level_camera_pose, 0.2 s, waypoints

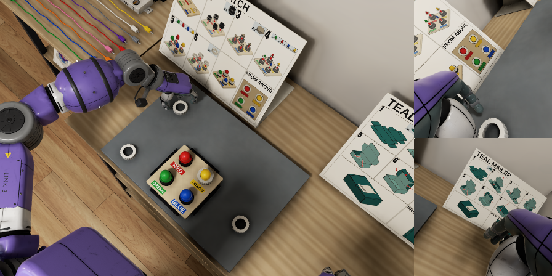R 180 719 17, 0 100 0, 77 0 63, 96, tips 15 -12 123, 21 106 124, 4 106 125, -13 107 122. L -82 929 537, 0 100 0, -96 0 -26, 40, tips 15 -9 125, 15 -84 125, 6 -43 74, -10 -40 66. Base. Camera 987, 0 91 42, 100 0 0
R545680254500600500577500563096t500500500i500500500m500500500r500500500 L479732384500600500404500474040t500500500i500500500m500500500r500500500 B500500500

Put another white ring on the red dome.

L479733384500600500403500474036t500497500i500504500
